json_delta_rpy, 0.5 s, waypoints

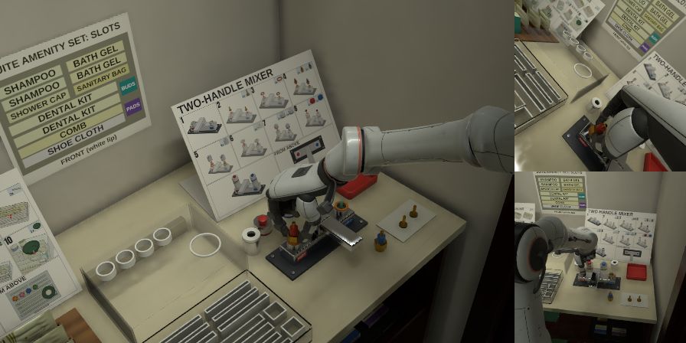R 615 26 84, -1 -1 -100, 95 31 -1, 9, tips 22 45 176, 23 86 177, 10 64 89, -14 60 80, -31 59 72. Base. Camera -11 595 964, 61 -47 -64, -64 -76 -6

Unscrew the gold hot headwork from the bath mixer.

{"arm": {"position": {"x": 0.2, "y": 0.1, "z": 0.2}, "rotation": {"roll": 0.7, "pitch": 0.0, "yaw": 25.7}, "grip": 0.00, "thumb": {"thumb_x": 1.7, "thumb_y": 18.7, "thumb_z": -5.7}, "index": {"index_x": 2.6, "index_y": -17.8, "index_z": -5.9}, "middle": {"middle_x": 0.0, "middle_y": 0.0, "middle_z": -0.1}, "ring": {"ring_x": -0.2, "ring_y": 0.3, "ring_z": -0.2}, "little": {"little_x": 0.6, "little_y": 0.0, "little_z": -0.2}}}
